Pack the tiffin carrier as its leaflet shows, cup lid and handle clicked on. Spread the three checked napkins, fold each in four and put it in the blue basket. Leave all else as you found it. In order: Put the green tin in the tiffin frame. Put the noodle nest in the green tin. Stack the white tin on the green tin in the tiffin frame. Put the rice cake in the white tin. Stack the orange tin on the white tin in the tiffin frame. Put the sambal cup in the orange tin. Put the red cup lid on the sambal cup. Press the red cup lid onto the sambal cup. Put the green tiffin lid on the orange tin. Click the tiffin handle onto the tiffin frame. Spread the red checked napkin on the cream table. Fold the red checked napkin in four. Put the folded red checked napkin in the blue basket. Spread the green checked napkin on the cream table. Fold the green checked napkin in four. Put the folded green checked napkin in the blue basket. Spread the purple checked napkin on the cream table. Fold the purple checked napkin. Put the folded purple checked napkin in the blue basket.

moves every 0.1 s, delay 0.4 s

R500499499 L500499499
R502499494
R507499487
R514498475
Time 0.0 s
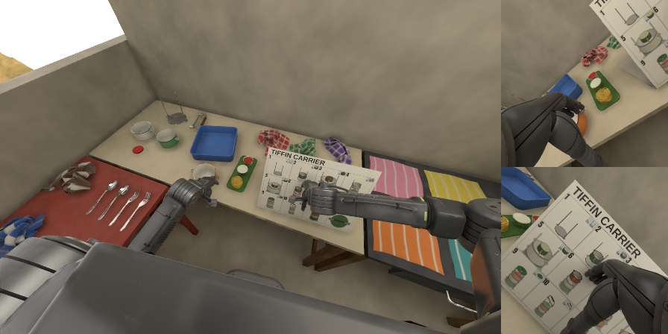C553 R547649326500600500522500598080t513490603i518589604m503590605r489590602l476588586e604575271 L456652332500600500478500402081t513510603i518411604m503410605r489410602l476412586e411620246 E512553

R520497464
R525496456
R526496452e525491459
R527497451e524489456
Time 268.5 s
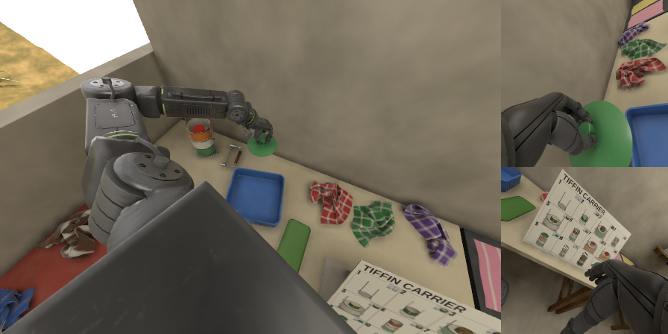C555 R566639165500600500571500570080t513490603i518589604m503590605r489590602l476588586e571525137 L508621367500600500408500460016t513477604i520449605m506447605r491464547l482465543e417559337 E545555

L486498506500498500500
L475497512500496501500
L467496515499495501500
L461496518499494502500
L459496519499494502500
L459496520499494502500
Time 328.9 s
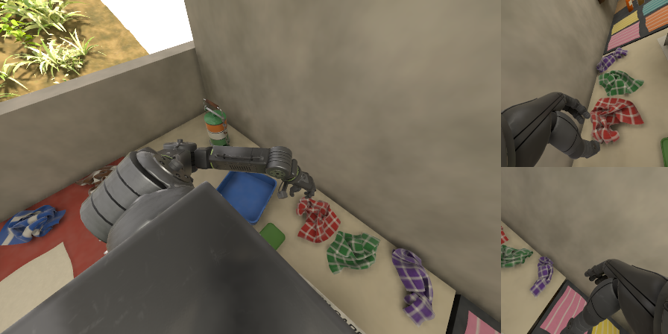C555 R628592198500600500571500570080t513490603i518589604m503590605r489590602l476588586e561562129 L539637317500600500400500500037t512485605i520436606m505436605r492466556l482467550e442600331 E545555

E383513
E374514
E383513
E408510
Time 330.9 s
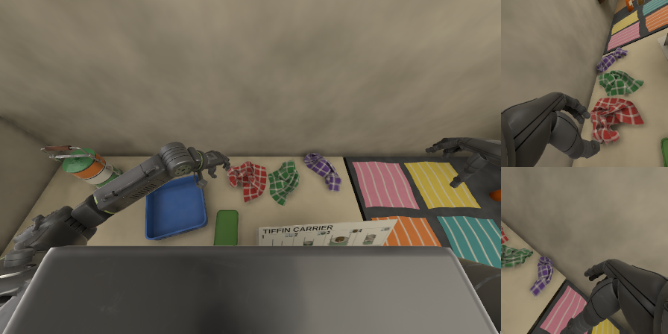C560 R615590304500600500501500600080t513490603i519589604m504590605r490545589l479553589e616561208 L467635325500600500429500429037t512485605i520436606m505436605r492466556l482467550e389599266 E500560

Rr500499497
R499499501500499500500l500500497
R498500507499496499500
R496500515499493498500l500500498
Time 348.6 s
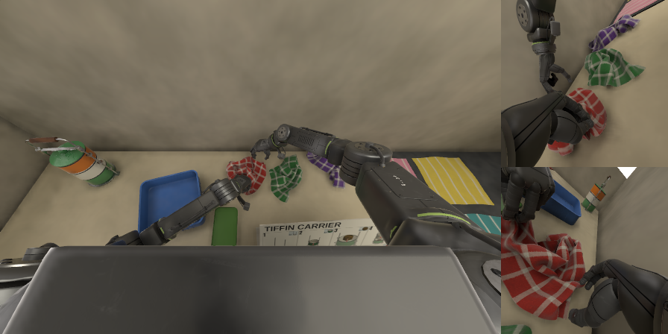C560 R507668362500600500403500524040t512513604i520566605m505566605r492534555l482532550e564588304 L488667319499600500450500414000t514454599i520455604m504455603r491464547l482465543e414619255 E500560

L487495486500502500500
L487494487500502500500
L486495487499502500500
L486494487500503500500
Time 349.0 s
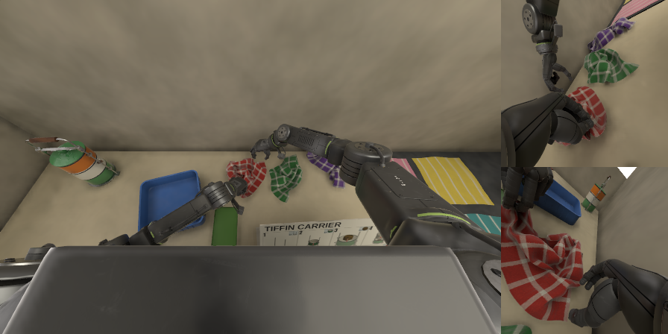C560 R507668362500600500403500524040t512513604i520566605m505566605r492534555l482532550e564588304 L484665315500600500448500415000t514454599i520455604m504455603r491464547l482465543e408617252 E500560

L486495487
L487495486500502500500
L487495486499502500500
L487494487500502500500
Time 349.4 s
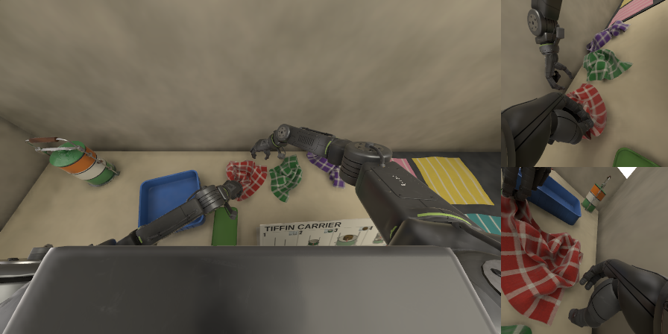C560 R507668362500600500403500524040t512513604i520566605m505566605r492534555l482532550e564588304 L479663311500600500446500416000t514454599i520455604m504455603r491464547l482465543e403615249 E500560

L486494487500502500500
L487495487500502500500
L486495487500502500500
L487495487500502500500
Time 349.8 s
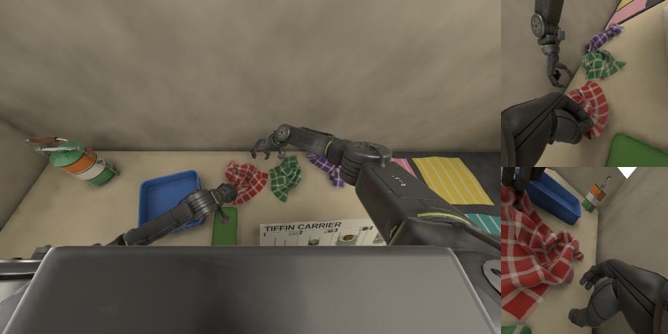C560 R507668362500600500403500524040t512513604i520566605m505566605r492534555l482532550e564588304 L475662306500600500444500417000t514454599i520455604m504455603r491464547l482465543e397611247 E500560

L489495488500502500500
L491496490
L494498493
hold
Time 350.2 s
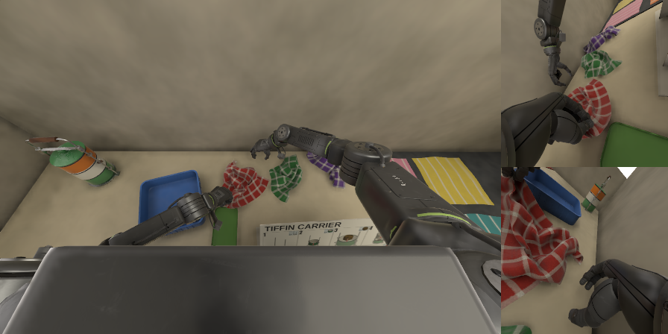C560 R507668362500600500403500524040t512513604i520566605m505566605r492534555l482532550e564588304 L470660302500600500442500419000t514454599i520455604m504455603r491464547l482465543e392607244 E500560

hold
L500499499
hold
hold
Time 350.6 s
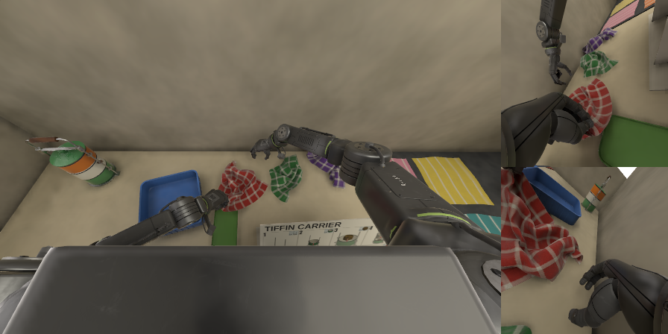C560 R507668362500600500403500524040t512513604i520566605m505566605r492534555l482532550e564588304 L467659300500600500440500420000t514454599i520455604m504455603r491464547l482465543e389605242 E500560

hold
Re498494504
Re497489507
Re496485509
Re495486509
hold
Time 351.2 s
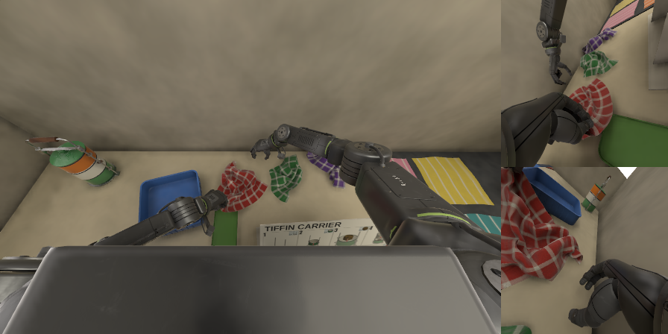C560 R507668362500600500403500524040t513513604i520566605m505566605r492534555l482532550e564588304 L467659299500600500440500420000t514454599i520455604m504455603r491464547l482465543e389605242 E500560

hold
hold
hold
R501498493500498500500t500501500i500499500m500499500
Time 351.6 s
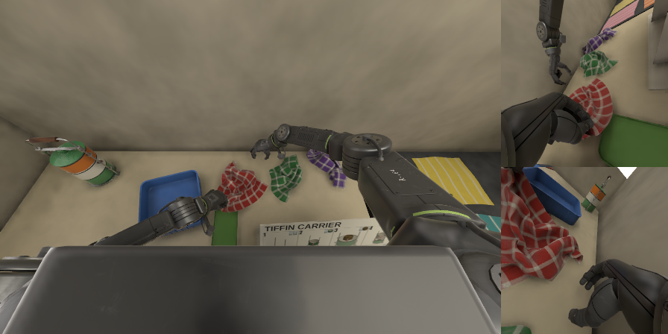C560 R507668362500600500403500524040t512513604i520566605m505566605r492534555l482532550e563583307 L467659299500600500440500420000t514454599i520455604m504455603r491464547l482465543e389605242 E500560

R501498487500495500500t500504500
R501497479500492500500t501514498i500494499m500494499r500500499l500501499
R501496473500490500500t500504500i500498500m500498500r500500501l500501500
R501495469500488500500t500498500
R502495467500487500500m500502501r500500501l500500501e517491499
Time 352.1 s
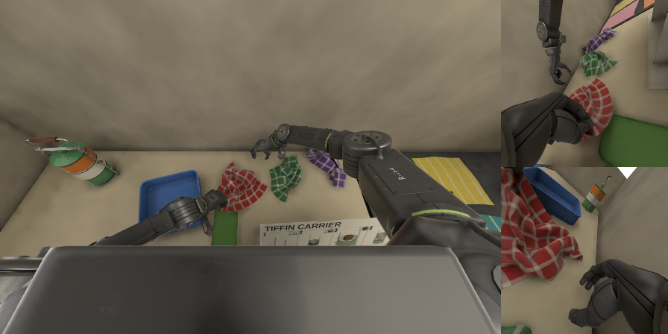C560 R507668361500600500403500523039t513513604i520565605m505565605r492534555l482532550e564582307 L467659299500600500440500420000t514454599i520455604m504455603r491464547l482465543e389605242 E500560

R502496467500487500500
R502496467500487500500
R501497468500488500500
R501500468499490500500
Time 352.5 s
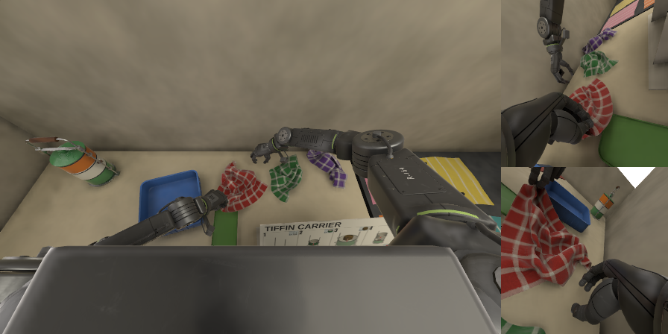C560 R507667353500600500401500511032t513518604i520563605m505563605r492534556l482533550e570580306 L467659299500600500440500420000t514454599i520455604m504455603r491464547l482465543e389605242 E500560

R500506469
R500510471499497501500
R500512475e504503497
R500510480e502502498
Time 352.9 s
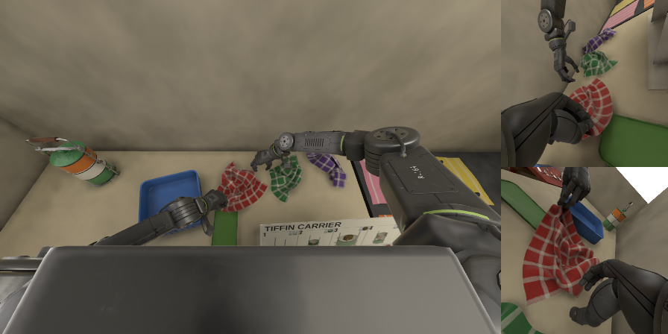C560 R508666342500600501400500497035t513516604i520563605m505564605r492534556l482533550e575578305 L467659299500600500440500420000t514454599i520455604m504455603r491464547l482465543e389605242 E500560

Re500500500
R500502494
hold
hold
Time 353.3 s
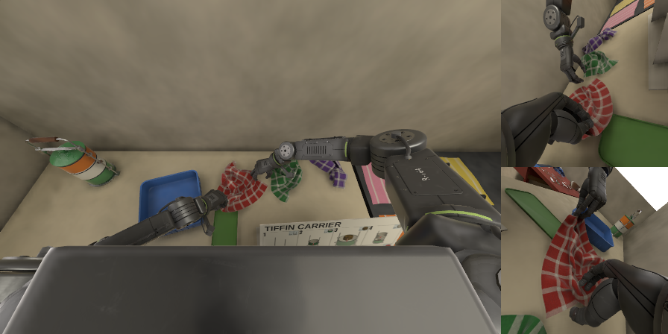C560 R507669333500600500400500493035t513516604i520563605m505564605r492534556l482533550e577579304 L467659300500600500440500420000t514454599i520455604m504455603r491464547l482465543e389605242 E500560

hold
R501502499t500502500i500499500m500498499
R501505499t501509499i500496500m500495499r500500498l500500498
R501509498t500503500i500499500m500498500r500500499l500500499
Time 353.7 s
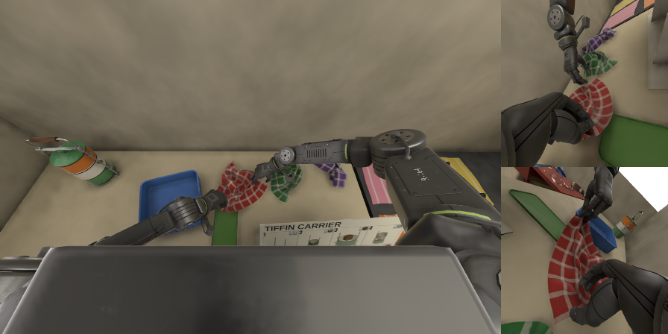C560 R507670331500600500400500493035t513516604i520563605m505564605r492534556l482533550e577579304 L467659300500600500440500420000t514454599i520455604m504455603r491464547l482465543e389605242 E500560

R501511498501500499500t500499500m500500501
R501513498r500500501l500500501
R500513498t500497501m500501500
R500513498
R501513498
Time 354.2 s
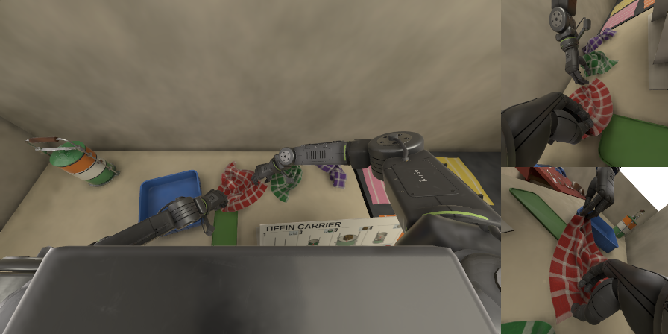C560 R508673331500600500400500493029t513520604i520561605m505561605r492534555l482533549e577581303 L467659300500600500440500420000t514454599i520455604m504455603r491464547l482465543e389605242 E500560

R501512498
R501509499
hold
R500502499
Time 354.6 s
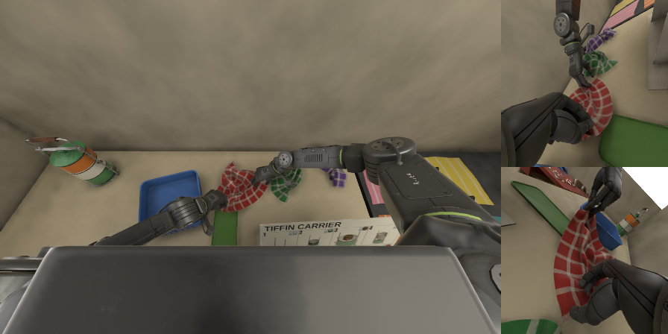C560 R508677331500600500400500493032t513517605i520562605m505562605r492534556l482533550e575584302 L467659300500600500440500420000t514454599i520455604m504455603r491464547l482465543e389605242 E500560

hold
hold
hold
hold
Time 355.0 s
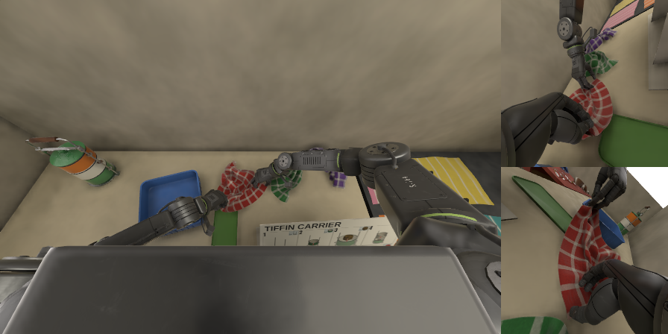C560 R508680331500600500400500493032t513517605i520562605m505562605r492534556l482533550e574586301 L467659300500600500440500420000t514454599i520455604m504455603r491464547l482465543e389605242 E500560

R500500499
R500501499
R500502499
R501503499
hold
Rm500501500
hold
R501502499t500502499i500498500m500498500
Rt500506499
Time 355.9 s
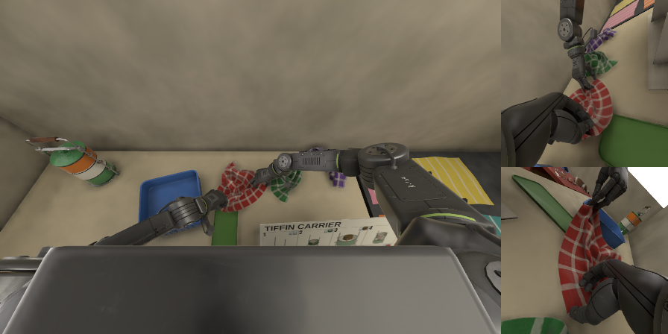C560 R508680331500600501400501493032t513516605i520562605m505562605r492534556l482533550e574587301 L467659300500600500440500420000t514454599i520455604m504455603r491464547l482465543e389605243 E500560

Rt501514497i500495499m500495499r500500498l501500498
R501501499t502520495i499491499m500492498
Rt502518494i499490498m500491497r500500497
R501501499t501513496i499492499m499493498l500500498
R501501499t500504499r500500498
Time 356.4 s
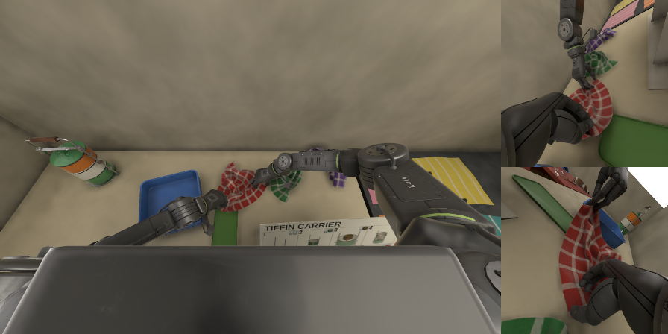C560 R508680331500600500400500493021t513525603i520559605m505558604r492534555l482533549e574587301 L467659300500600500440500420000t514454599i520455604m504455603r491464547l482465543e389605243 E500560

R500501499t500504500i500496500m500496500r500500498l500500498
Rt500503500i500496500m500496500r500500498l501500498
R501502499t500500501i500498500m500498501r500500498
Rt499497502r500500498l500501498
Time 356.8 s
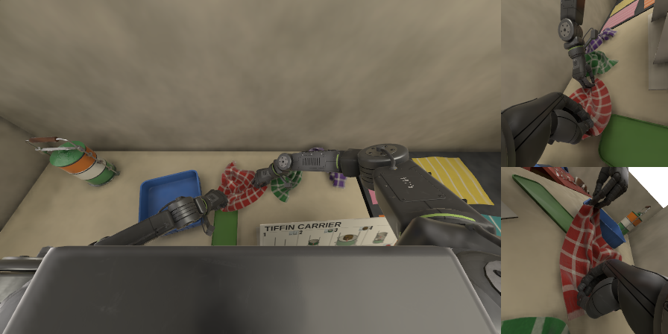C560 R508680331500600500400500493000t515540599i519550603m505551602r492533552l482533547e574587301 L467659300500600500440500420000t514454599i520455604m504455603r491464547l482465543e389605242 E500560

Rt499496502i500500501m500501501r500500498l500500498
Rt499495502i501501501l500500499
Rt499495502m500502501r500500501l500500501
R501502500t499494503i501502502m501501502r500501507l500499506
Rt499498503i501500502m501499502
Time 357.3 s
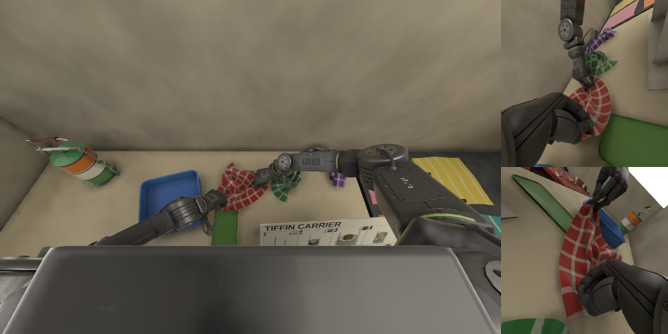C560 R508681331500600500400500493000t514539601i519548603m505548603r492533550l482534545e574587301 L467659300500600500440500420000t514454599i520455604m504455603r491464547l482465543e389605243 E500560

R501502499i501499502m500498502
Rt500502501i500497501m500496501
R502502499t500504500i500495500m500495500
Rt500505500i500495500m500495500
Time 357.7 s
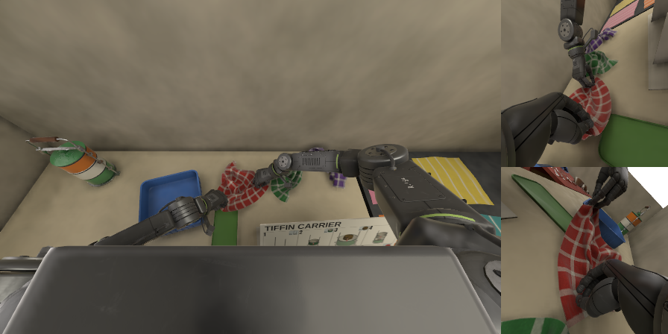C560 R508680331500600500400500493002t513534603i519548604m505549604r492533553l482533548e574587301 L467659300500600500440500420000t514454599i520455604m504455603r491464547l482465543e389605243 E500560

Rt500506500i500494499m500495500
R501502499i500494498m500494499
Rt500506498i499496499m500497499
Rt501516494i497491496m499493496r500500498l500500498
